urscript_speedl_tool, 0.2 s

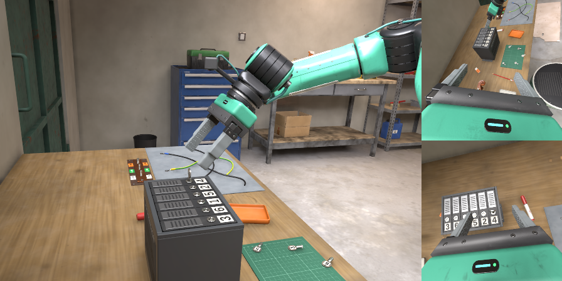R -16 204 607, -61 77 -18, -29 -1 96, 92. L 281 62 275, -59 59 56, 81 42 41, 110. Camera 422, 1 28 96, 100 -4 0

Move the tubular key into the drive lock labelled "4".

speedl(in_tool([0.068, 0.001, -0.183, 0.00, 0.00, 0.00]), a=5) # right
rq_move(0) # right
speedl(in_tool([0.000, 0.000, 0.000, 0.00, 0.00, 0.00]), a=5) # left
rq_move(0) # left
